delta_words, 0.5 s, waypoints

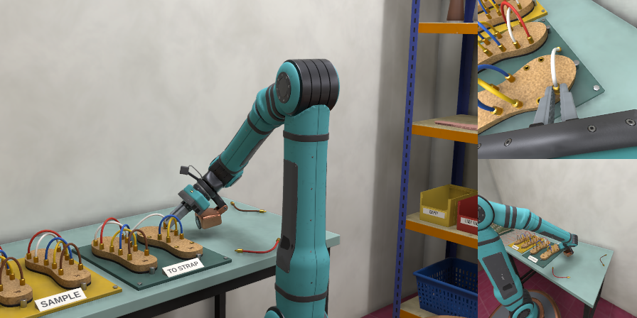R -197 574 1790, -73 63 -28, -39 -4 92, 10. Camera 627, 0 21 98, 100 -1 0

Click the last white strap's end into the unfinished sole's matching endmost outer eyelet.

R left 2 down 12 near 1 tipright 1 close 10
